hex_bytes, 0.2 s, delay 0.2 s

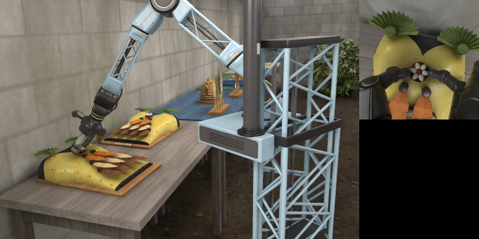R -461 495 1471, -53 84 15, 24 -3 97, 40, tips 0 -32 158, 30 127 155, 0 31 161, -30 126 155. Base. Camera 1399, -1 25 97, 100 4 0

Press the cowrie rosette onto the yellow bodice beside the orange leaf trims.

8018057FE800800800D70800800800800800800800800800800800800800800800
